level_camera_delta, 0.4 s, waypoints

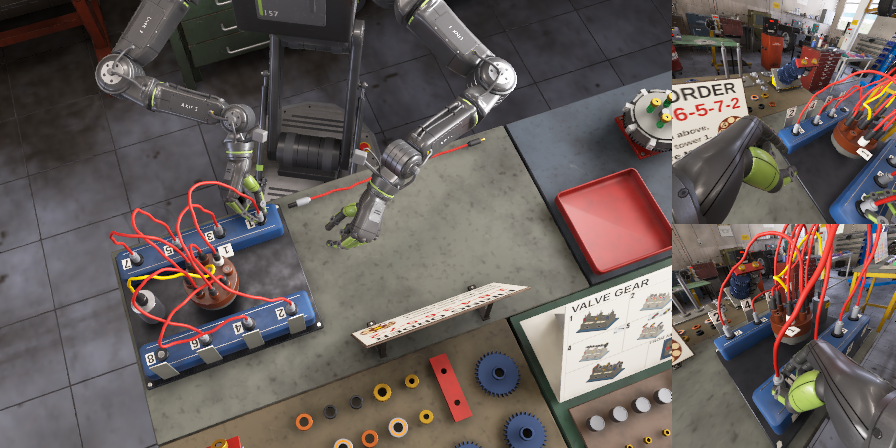R -179 1375 616, 51 73 -46, -65 -3 -76, 2, tips 18 36 124, 16 60 126, 7 45 63, -11 43 56, -22 42 51. L -9 1290 531, -71 70 -4, -5 0 100, 10, tips 16 -29 124, 15 -65 125, 7 -43 74, -10 -40 66, -22 -39 60. Base. Camera 1458, 0 92 40, 100 0 0

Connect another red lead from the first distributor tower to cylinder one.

R501499499503500501498t503535482i508461477m500500500r500500500l501499501 L499499501500500500499t500500500i500500500m500500499l500500500 B500500500
